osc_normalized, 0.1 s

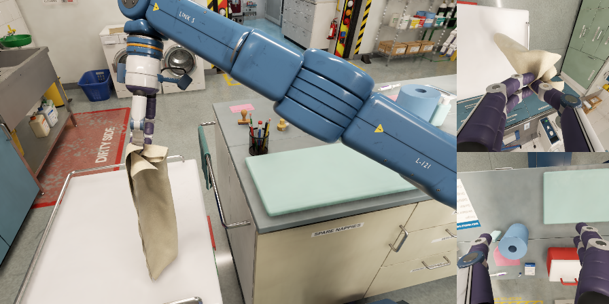R 547 -225 423, 0 0 -100, 0 100 0, 126, tips 0 -75 146, 12 74 147, -12 74 147. L 281 760 412, -40 23 -89, -91 0 41, 0, tips 0 6 146, 12 -6 147, -12 -6 146. Camera -136 678 676, 79 -15 -59, -21 -98 -3

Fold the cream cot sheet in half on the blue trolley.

[0.000, 0.000, 0.000, 0.000, 0.000, 0.000, -1.00, 0.000, 0.000, 0.000, 0.000, 0.000, 0.000, 0.000, 0.000, 0.000, 0.000, 0.000, 0.000, 0.000, 0.000, 0.000, 0.99, 0.000, 0.000, 0.000, 0.000, 0.000, 0.000, 0.000, 0.000, 0.000]
